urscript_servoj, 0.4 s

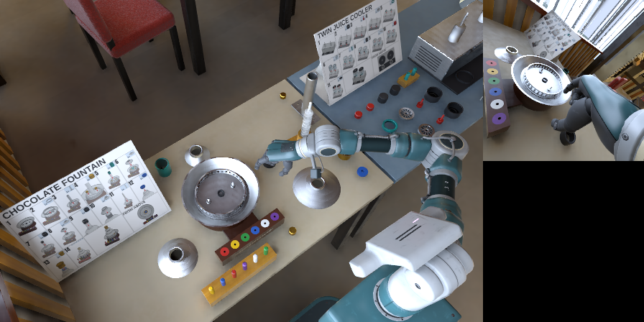R joints 66 61 -70 114 75 -41 9, 535 -92 173, 14 23 -96, 69 68 26, 43, tips 15 9 124, 15 89 125, 7 44 74, -10 40 66, -22 39 60. Torso joints 606. Base. Camera 94 300 1222, 43 -28 -86, -58 -81 -3
servoj([1.1480, 1.0607, -1.2209, 1.9967, 1.3147, -0.7197, 0.1538])
rq_move(141)
set_thumb([0.015, 0.009, 0.124])
set_index([0.015, 0.089, 0.125])
set_middle([0.007, 0.044, 0.074])
set_ring([-0.010, 0.040, 0.066])
set_little([-0.022, 0.039, 0.060])
set_torso([0.606])
set_base([0.000, 0.000, 0.0000])

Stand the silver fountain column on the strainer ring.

servoj([1.1063, 1.2623, -1.1686, 2.0591, 1.3226, -0.7200, 0.3673])
rq_move(156)
set_thumb([0.015, 0.011, 0.124])
set_index([0.015, 0.085, 0.125])
set_middle([0.006, 0.044, 0.074])
set_ring([-0.010, 0.040, 0.065])
set_little([-0.021, 0.039, 0.060])
set_base([0.000, 0.000, 0.0001])
